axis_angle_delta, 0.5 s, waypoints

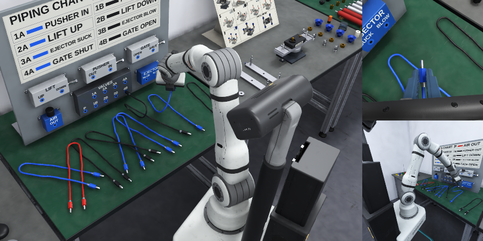R 518 -317 116, 23 -44 -87, -88 -47 0, 11. Base. Camera -219 809 1222, 37 -62 -69, -83 -55 4

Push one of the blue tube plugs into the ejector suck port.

position: 6.2 -0.2 -2.2; rotation: 0.00 -0.01 1.00 34.1; gripper: 0.0
base: 0.0 0.0 0.0
